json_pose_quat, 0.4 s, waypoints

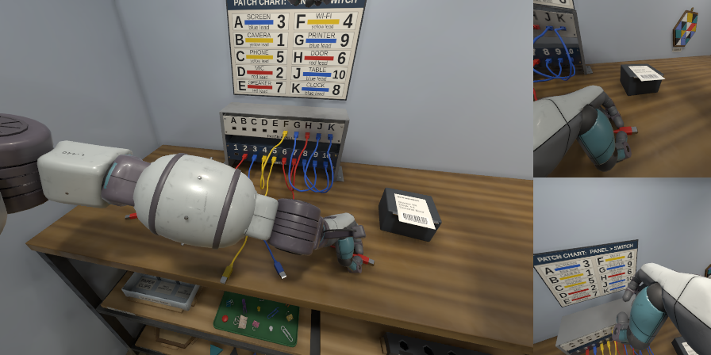R 838 -131 501, 41 34 -84, 64 -77 0, 14, tips 24 34 133, 26 83 136, 9 54 93. L 568 -256 1, -24 -50 -83, -90 44 0, 1, tips 25 -41 132, 28 -70 135, 9 -54 86. Base. Head -5 34. Camera 264 -8 456, 83 -7 -56, -9 -100 0
{"right": {"position": [0.838, -0.131, 0.501], "rotation": [0.095, -0.903, -0.326, -0.264], "gripper": 0.014, "thumb": [0.024, 0.034, 0.133], "index": [0.026, 0.083, 0.136], "middle": [0.009, 0.054, 0.093]}, "left": {"position": [0.568, -0.256, 0.001], "rotation": [0.249, 0.508, -0.810, 0.156], "gripper": 0.001, "thumb": [0.025, -0.041, 0.132], "index": [0.028, -0.070, 0.135], "middle": [0.009, -0.054, 0.086]}, "base": [0.000, 0.000, 0.000], "head": [-0.086, 0.592]}

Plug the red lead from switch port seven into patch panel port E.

{"right": {"rotation": [0.095, -0.903, -0.326, -0.265], "gripper": 0.013, "thumb": [0.024, 0.035, 0.133], "index": [0.025, 0.082, 0.135], "middle": [0.008, 0.055, 0.093]}, "left": {"position": [0.565, -0.253, 0.075], "rotation": [0.248, 0.515, -0.805, 0.159], "gripper": 0.000, "thumb": [0.025, -0.045, 0.131], "index": [0.028, -0.065, 0.133], "middle": [0.009, -0.054, 0.081]}, "head": [-0.085, 0.592]}
